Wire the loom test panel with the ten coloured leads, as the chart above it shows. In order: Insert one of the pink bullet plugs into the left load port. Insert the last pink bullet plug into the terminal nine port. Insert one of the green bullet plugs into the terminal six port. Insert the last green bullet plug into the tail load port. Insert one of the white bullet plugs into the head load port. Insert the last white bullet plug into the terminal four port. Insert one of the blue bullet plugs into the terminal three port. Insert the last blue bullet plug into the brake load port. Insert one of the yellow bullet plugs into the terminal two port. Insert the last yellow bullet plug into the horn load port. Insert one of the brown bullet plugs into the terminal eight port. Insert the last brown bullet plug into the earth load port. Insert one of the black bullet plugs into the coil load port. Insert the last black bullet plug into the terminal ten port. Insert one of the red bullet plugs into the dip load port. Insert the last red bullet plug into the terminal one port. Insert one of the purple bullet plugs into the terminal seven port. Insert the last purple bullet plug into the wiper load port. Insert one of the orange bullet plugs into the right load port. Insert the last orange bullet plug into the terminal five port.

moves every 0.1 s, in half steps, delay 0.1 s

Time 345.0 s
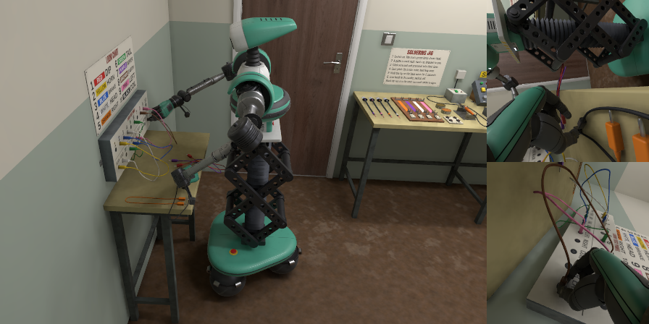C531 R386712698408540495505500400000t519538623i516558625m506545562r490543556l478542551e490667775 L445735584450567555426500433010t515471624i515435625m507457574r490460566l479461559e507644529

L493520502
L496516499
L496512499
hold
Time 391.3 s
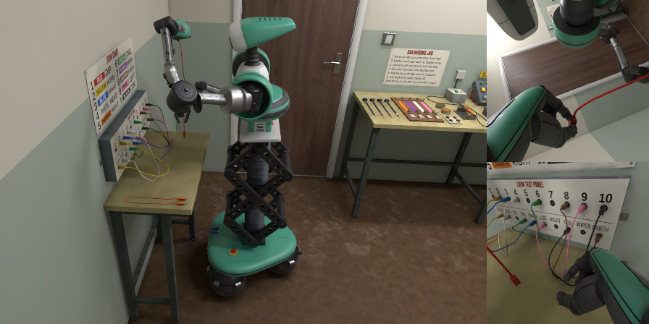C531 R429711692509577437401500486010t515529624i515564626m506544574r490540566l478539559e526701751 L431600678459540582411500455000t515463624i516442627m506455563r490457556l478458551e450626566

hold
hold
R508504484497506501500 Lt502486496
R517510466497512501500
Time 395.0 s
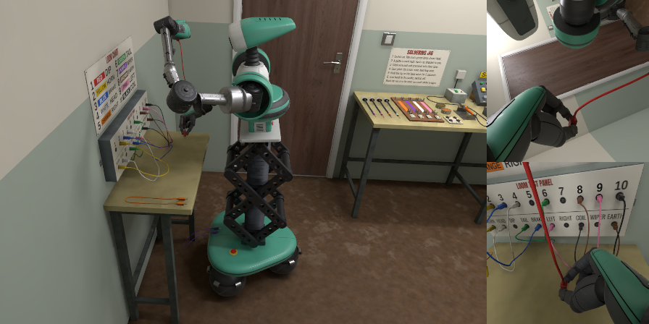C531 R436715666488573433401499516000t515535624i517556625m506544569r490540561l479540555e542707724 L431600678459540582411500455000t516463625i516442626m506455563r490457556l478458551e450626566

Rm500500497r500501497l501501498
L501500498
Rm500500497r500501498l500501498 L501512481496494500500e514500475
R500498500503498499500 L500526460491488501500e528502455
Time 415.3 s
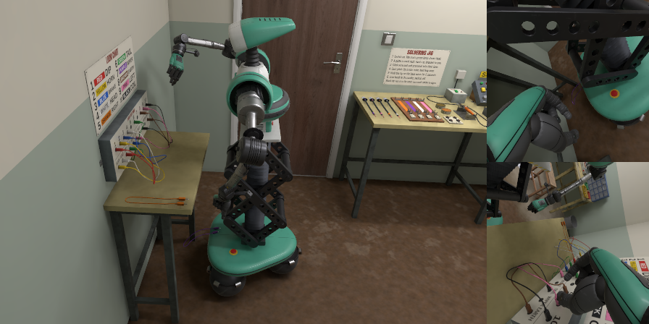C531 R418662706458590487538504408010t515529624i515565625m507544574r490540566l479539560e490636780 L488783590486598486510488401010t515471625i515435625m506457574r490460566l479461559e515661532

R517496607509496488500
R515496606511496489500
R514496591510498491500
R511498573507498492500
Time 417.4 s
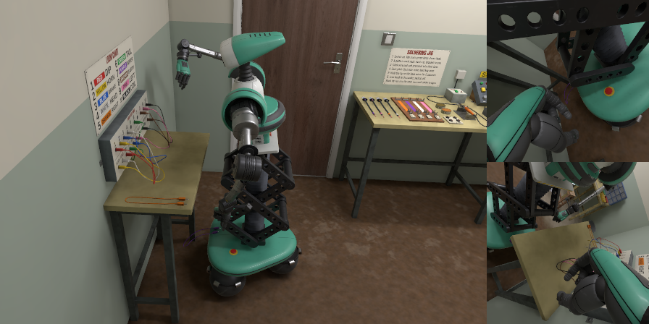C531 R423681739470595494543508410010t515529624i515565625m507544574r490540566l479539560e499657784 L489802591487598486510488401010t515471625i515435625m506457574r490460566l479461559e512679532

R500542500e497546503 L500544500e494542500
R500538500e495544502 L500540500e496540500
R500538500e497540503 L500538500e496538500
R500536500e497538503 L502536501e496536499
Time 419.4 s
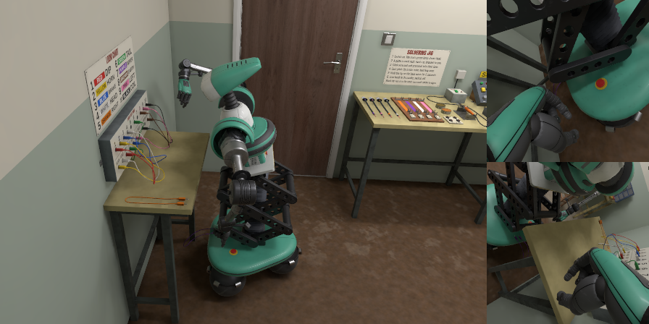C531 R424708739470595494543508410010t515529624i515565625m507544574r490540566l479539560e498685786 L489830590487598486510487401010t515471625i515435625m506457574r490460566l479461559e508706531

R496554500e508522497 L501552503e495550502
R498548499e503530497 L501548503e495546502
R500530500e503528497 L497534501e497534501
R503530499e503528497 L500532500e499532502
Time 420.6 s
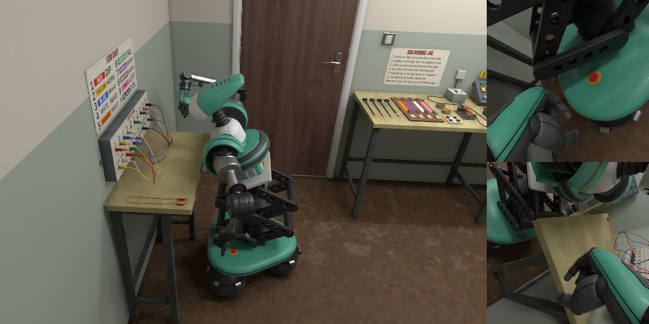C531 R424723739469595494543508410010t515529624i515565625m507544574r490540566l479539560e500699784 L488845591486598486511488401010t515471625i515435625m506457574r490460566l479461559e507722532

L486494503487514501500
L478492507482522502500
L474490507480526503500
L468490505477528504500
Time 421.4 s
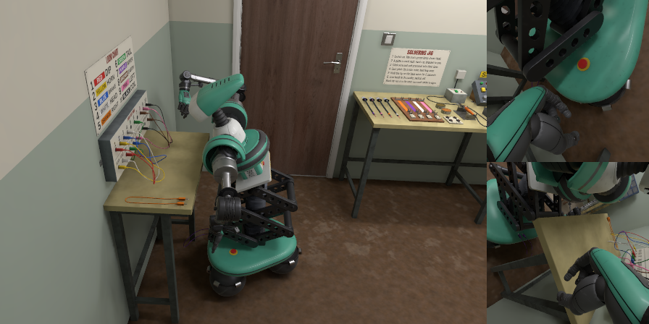C531 R424723739470595494543508410010t515529624i515565625m507544574r490540566l479539560e500699784 L477841592474591467480461410014t515474625i515433625m506457574r490460566l479461559e495726531

L450502530480526503500
L442516546484518498500
L435528563490508492500
L434536573496500488500
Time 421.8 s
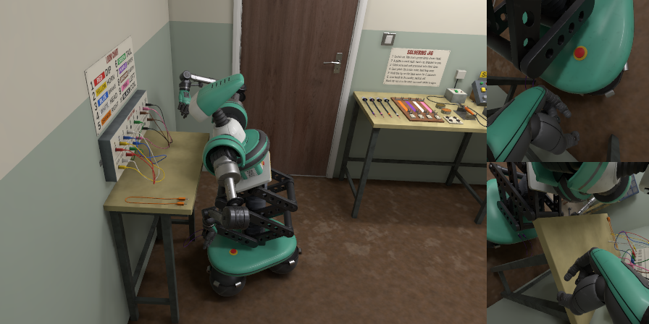C531 R424723739470595494543508410010t515529624i515565625m507544574r490540566l479539560e500699784 L466843600468585459467449420014t515474625i515433625m506457574r490460566l479461559e503742537

L435538576499494485500
L438540577503488482500
L443540577507484481500
L455536566509482482500
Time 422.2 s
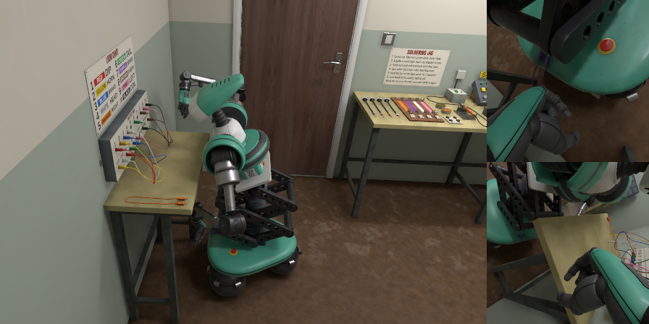C531 R424723739470595494543508410010t515529624i515565625m507544574r490540566l479539560e500699784 L453852616481588457466453418014t515474625i515433625m506457574r490460566l479461559e500767555

L467530552508484486500
L475522538506488489500
L482514525505492493500
L491506514503496497500
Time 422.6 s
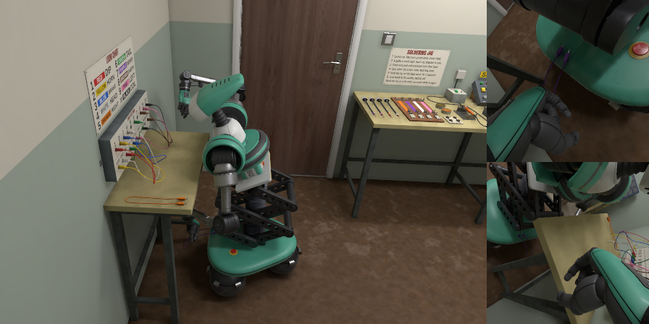C531 R424723739470595494543508410010t515529624i515565625m507544574r490540566l479539560e500699784 L446858627494592461470461413014t515474625i515433625m506457574r490460566l479461559e492777568

hold
L500500500
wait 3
L501500498
L501502498
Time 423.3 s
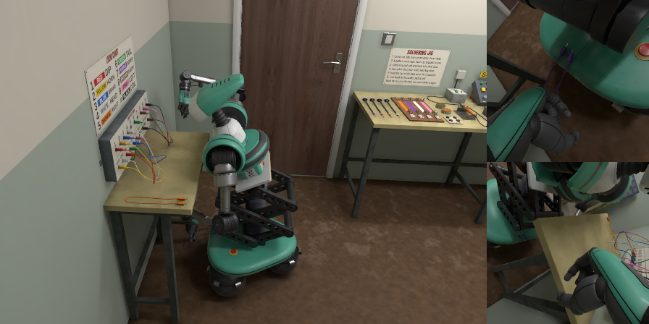C531 R424723739470595494543508410010t515529624i515565625m507544574r490540566l479539560e500699784 L446859628496592461470462412014t515474625i515433625m506457574r490460566l479461559e491778570

hold
hold
hold
L495502518509500499500
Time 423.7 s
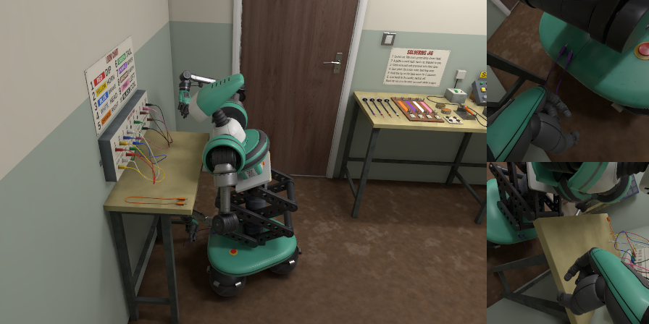C531 R424723739470595494543508410010t515529624i515565625m507544574r490540566l479539560e500699784 L446859628496592461470462412014t515474625i515433625m506457574r490460566l479461559e491778570

L491506540516500498500
L486512559526496495500
L483516573531492492500
L484516569527484491500
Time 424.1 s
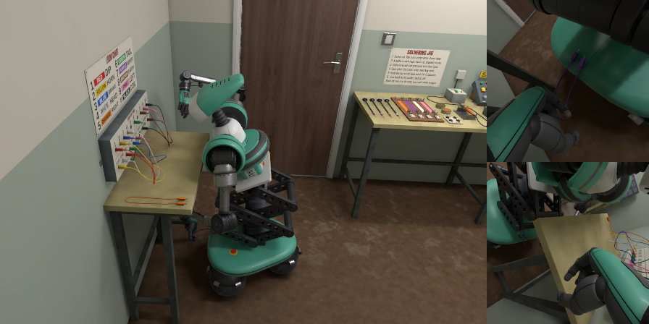C531 R424723739470595494543508410010t515529624i515565625m507544574r490540566l479539560e500699784 L444861638499597475471475407014t515474625i515433625m506457574r490460566l479461559e490780573

L489516556519476490500
L494514538511468487500
L496514526506466485500
L501516520506466485500
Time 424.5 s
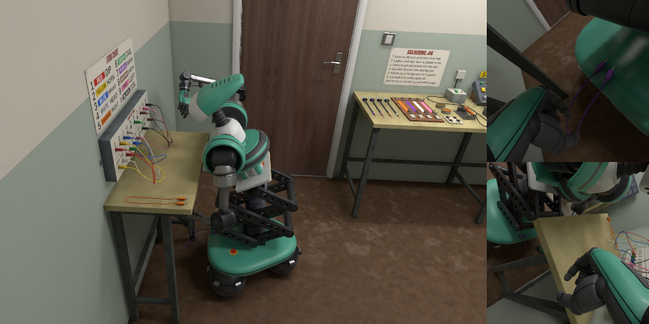C531 R424723739470595494543508410010t515529624i515565625m507544574r490540566l479539560e500699784 L442865650511599488488489401014t515474625i515433625m506457574r490460566l479461559e489783581

L502518518505468487500
L502522511502474490500
L504528506500484494500
L506528502501492498500
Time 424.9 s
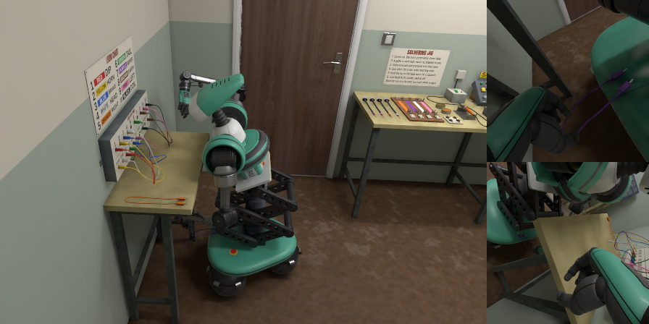C531 R424723739470595494543508410010t515529624i515565625m507544574r490540566l479539560e500699784 L443869653522597493508491401014t515474625i515433625m506457574r490460566l479461559e490784586

L504524500
L505514498
hold
L500500500
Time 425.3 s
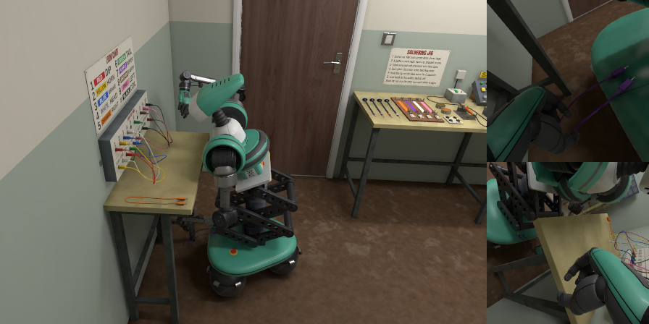C531 R424723739470595494543508410010t515529624i515565625m507544574r490540566l479539560e500699784 L444874653523597494511492401014t515474625i515433625m506457574r490460566l479461559e490785588

hold
L500502500
L503510499
L505520498
L505522498
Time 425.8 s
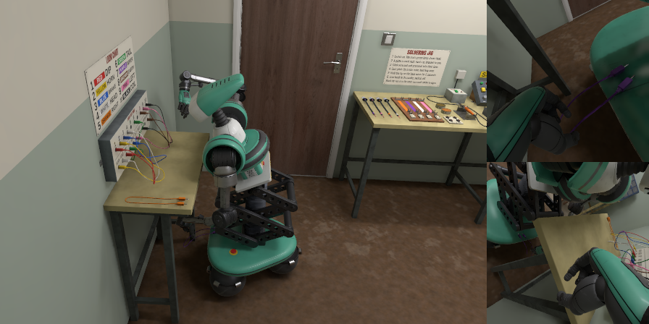C531 R424723739470595494543508410010t515529624i515565625m507544574r490540566l479539560e500699784 L444875653523597494510491401014t515474625i515433625m506457574r490460566l479461559e490785588

L505522498
L503516497
L503510497
hold
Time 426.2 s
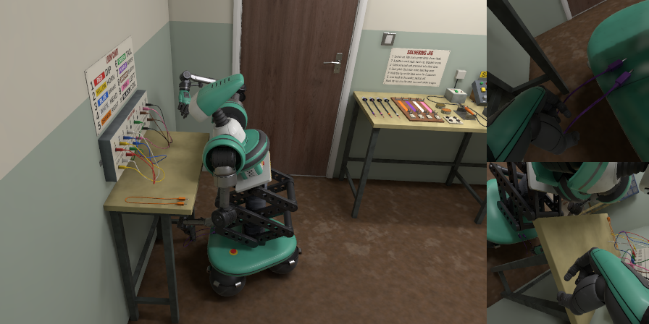C531 R424723739470595494543508410010t515529624i515565625m507544574r490540566l479539560e500699784 L445879652523597494510491401014t515474625i515433625m506457574r490460566l479461559e489785590

L500502500
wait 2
Lt500497500i500502500
L502500501t500495499i500503499
Lt501490498i501507499m500500498r500499498l500500498
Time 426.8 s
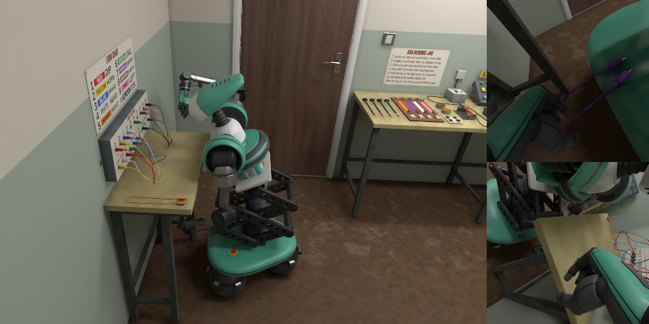C531 R424723739470595494543508410010t515529624i515565625m507544574r490540566l479539560e500699784 L445880652523597494510492401014t515474625i515433625m506457574r490460566l479461559e489785590

Lt500495500i500503500m500499500r500500501l501500500
L500500500i500502501r500500501l500500501
Lt499499501i499502501m500500501l500500501
Lt499497500i500504500
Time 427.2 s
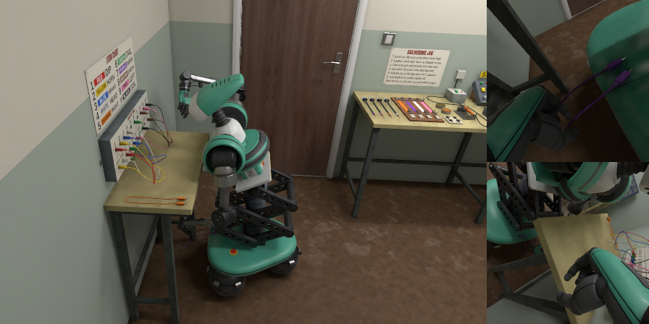C531 R424723739470595494543508410010t515529624i515565625m507544574r490540566l479539560e500699784 L446880652523597494510491401005t515467624i516437625m507456574r490460566l479461559e489785590

Lt500496500i501505500
Lt500495500i501506500
Lt500496500
Lt500496500i500505500
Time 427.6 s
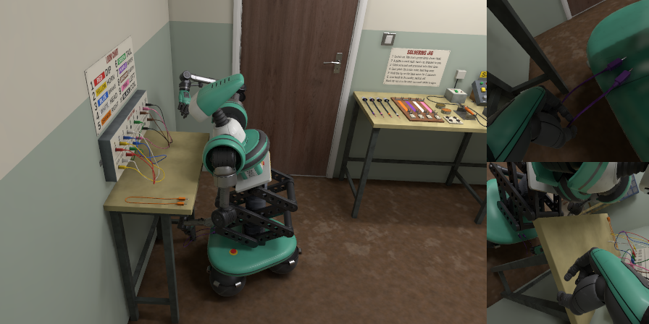C531 R424723739470595494543508410010t515529624i515565625m507544574r490540566l479539560e500699784 L445880652523597494510492401000t515463624i516442626m507457574r490460566l478461560e489785590

Lt500495500i500505500
Lt500495500i501506499
Lt500493499i501507498
Lt500493499i501507498
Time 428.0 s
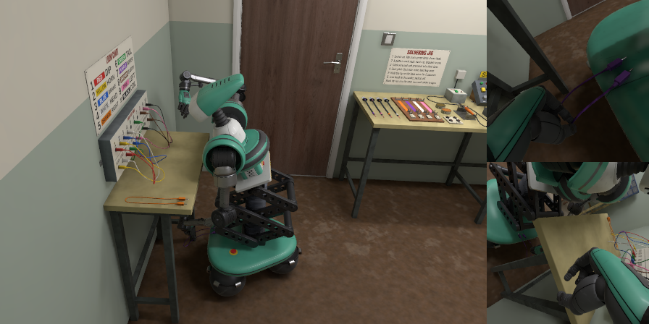C531 R424723739470595494543508410010t515529624i515565625m507544574r490540566l479539560e500699784 L445880652523597494510492401000t515461625i516446626m507457574r490460566l478461560e489785590

Lt500495499i501505499
Lt501491497i502511497m500500498r500500498l501500499
Lt501485494i503517494m500500497r500500497l501500497
Lt501483493i503518493m500500497
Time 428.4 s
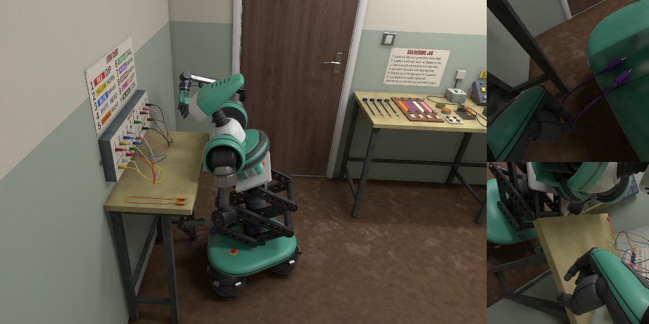C531 R424723739470595494543508410010t515529624i515565625m507544574r490540566l479539560e500699784 L445880652523597494510491401000t515459625i517447626m507457574r490460566l479461559e489785590

Lm500500497r500500497l501500497
Lm500500497r500500497l501500498
Lt501484494i503516494l500500498
Lt501491496i502509496m500500499r499500500l500499500
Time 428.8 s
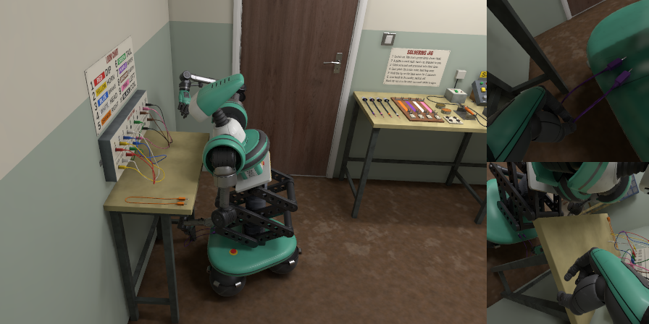C531 R424723739470595494543508410010t515529624i515565625m507544574r490540566l479539560e500699784 L445880652523597494510491401000t516458625i517448626m507457570r490460562l479461556e489785590

Lt499503499i499497499m500500503r500500502l500500502
Lt498512499i497487500m500500505r500499504l500501503
Lt499513500i497483501
Lt500512500i498487499r500500502l500500502
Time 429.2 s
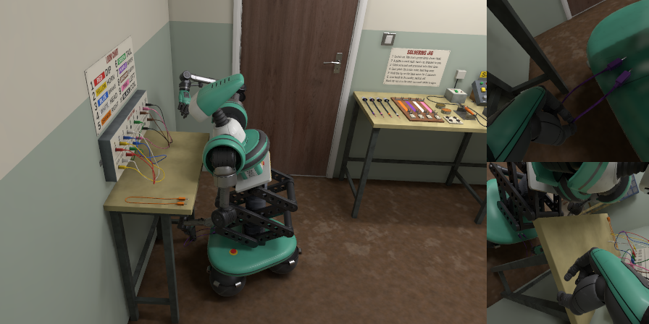C531 R424723739470595494543508410010t515529624i515565625m507544574r490540566l479539560e500699784 L445880652523597494510491401000t515462624i517445626m507457571r490460563l479461557e489785590

Lt500505500i499496499r500500502
Lt500501500i500501499l500500501
L498502499t500499500l500500501
L493510497501498498500
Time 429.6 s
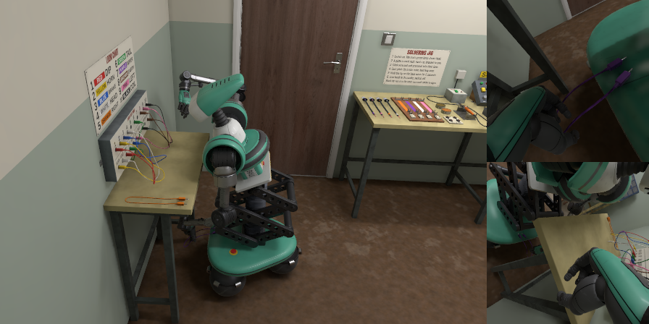C531 R424723739470595494543508410010t515529624i515565625m507544574r490540566l479539560e500699784 L445880652523597494510491401012t515472624i515434625m507456574r490460566l479461559e489785590

L487522495501496496500
L481530495502494494500e462500509
L477534493502492494500e456500513
L478532490501494496500
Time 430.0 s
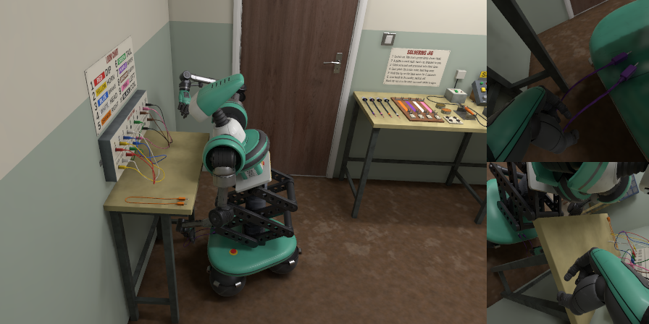C531 R424723739470595494543508410010t515529624i515565625m507544574r490540566l479539560e500699784 L443884652526597496513492401011t515472624i515435625m507457574r490460566l479461560e484785592

L483526494503494497500
L488516498
hold
hold
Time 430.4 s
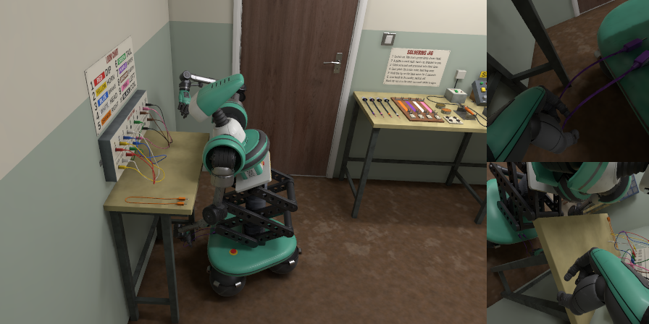C531 R424723739470595494543508410010t515529624i515565625m507544574r490540566l479539560e500699784 L440890651528596498516493402011t515471624i515435625m507457574r490460566l479461560e478785596

hold
Lt500496500i500504500
hold
Lt500496500
Lt499496500i500504500
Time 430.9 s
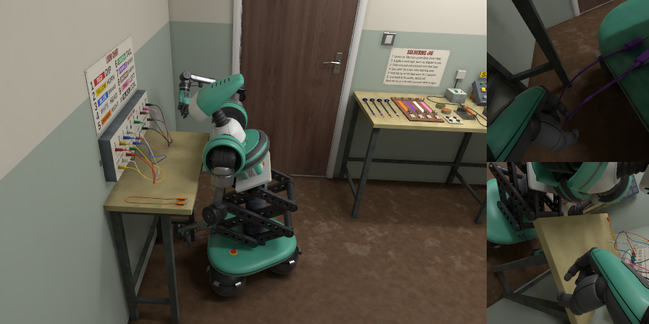C531 R424723739470595494543508410010t515529624i515565625m507544574r490540566l479539560e500699784 L440890651528596498516493402007t515469624i515438625m507457574r490460566l479461560e478785596

Lt499496500i500504500
Lt500496500
Lt500496500i500504500
Lt500496500i500504500
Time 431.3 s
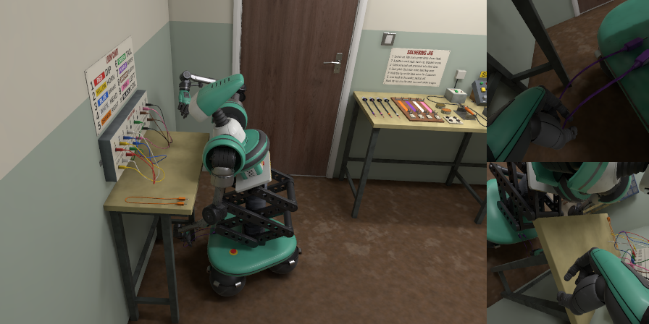C531 R424723739470595494543508410010t515529624i515565625m507544574r490540566l479539560e500699784 L440890651528596498516493402000t515464624i516442625m507457574r490460566l479461560e478785596

Lt500496500i500504500
Lt500496500i501505500
Lt500497500
Lt501495498i501505498r500500499
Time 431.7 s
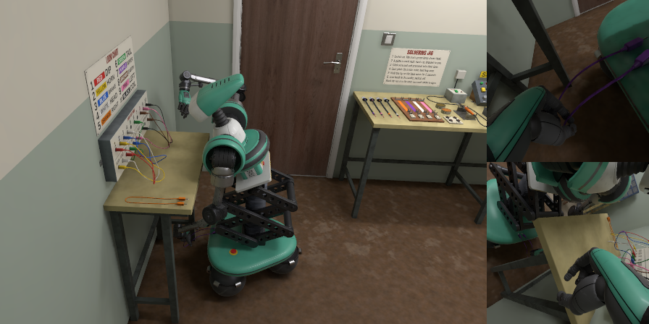C531 R424723739470595494543508410010t515529624i515565625m507544574r490540566l479539560e500699784 L440890651528596498516493402000t515460624i516446626m507457574r490460566l479461560e478785596

Lt501488496i502512496m500500497r500500497l500500498
Lt501488496l501500497
Lt500495499i500505499m500500497r500500497
Lt500496499i500504499m500500497r500500497l501499497
